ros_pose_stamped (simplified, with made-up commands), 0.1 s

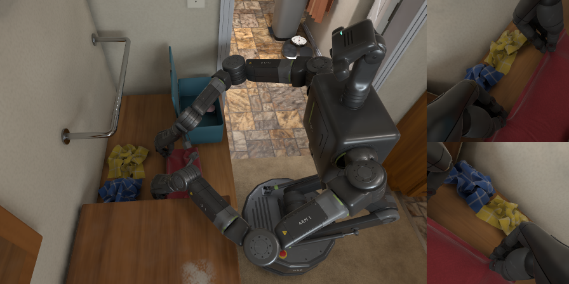R 631 -98 47, 0 0 -100, 100 9 0, 0, tips 14 40 125, 20 51 126, 4 49 125, -12 48 122, -28 48 109. L 625 71 47, 0 0 -100, -92 39 0, 0, tips 15 -42 125, 23 -51 126, 4 -50 125, -13 -47 121, -28 -49 110. Base. Camera 502 571 1021, -6 -60 -80, -100 5 3
right_pose: {position: {x: 0.6312, y: -0.0977, z: 0.0475}, orientation: {x: -0.676, y: -0.737, z: -0.002, w: 0.000}}
right_gripper: {position: 0.0000}
right_thumb: {thumb_x: 0.0141, thumb_y: 0.0398, thumb_z: 0.1253}
right_index: {index_x: 0.0201, index_y: 0.0513, index_z: 0.1259}
right_middle: {middle_x: 0.0043, middle_y: 0.0494, middle_z: 0.1253}
right_ring: {ring_x: -0.0124, ring_y: 0.0475, ring_z: 0.1220}
right_little: {little_x: -0.0279, little_y: 0.0485, little_z: 0.1092}
left_pose: {position: {x: 0.6252, y: 0.0712, z: 0.0465}, orientation: {x: 0.553, y: -0.833, z: -0.001, w: 0.001}}
left_gripper: {position: 0.0000}
left_thumb: {thumb_x: 0.0150, thumb_y: -0.0421, thumb_z: 0.1247}
left_index: {index_x: 0.0229, index_y: -0.0508, index_z: 0.1258}
left_middle: {middle_x: 0.0037, middle_y: -0.0495, middle_z: 0.1254}
left_ring: {ring_x: -0.0126, ring_y: -0.0470, ring_z: 0.1213}
left_little: {little_x: -0.0280, little_y: -0.0487, little_z: 0.1096}
base: {forward: 0.0000, left: 0.0000, turn_left: 0.000}

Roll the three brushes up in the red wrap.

right_pose: {position: {x: 0.6253, y: -0.0982, z: 0.0563}, orientation: {x: -0.673, y: -0.740, z: -0.001, w: 0.000}}
right_thumb: {thumb_x: 0.0178, thumb_y: 0.0697, thumb_z: 0.1119}
right_index: {index_x: 0.0193, index_y: 0.0330, index_z: 0.1188}
right_middle: {middle_x: 0.0048, middle_y: 0.0431, middle_z: 0.1220}
right_ring: {ring_x: -0.0124, ring_y: 0.0483, ring_z: 0.1219}
right_little: {little_x: -0.0278, little_y: 0.0492, little_z: 0.1091}
left_pose: {position: {x: 0.6188, y: 0.0716, z: 0.0563}, orientation: {x: 0.553, y: -0.833, z: -0.001, w: 0.002}}
left_thumb: {thumb_x: 0.0182, thumb_y: -0.0692, thumb_z: 0.1117}
left_index: {index_x: 0.0192, index_y: -0.0346, index_z: 0.1183}
left_middle: {middle_x: 0.0047, middle_y: -0.0420, middle_z: 0.1216}
left_little: {little_x: -0.0279, little_y: -0.0487, little_z: 0.1096}
base: {forward: 0.0001, left: -0.0002, turn_left: 0.000}
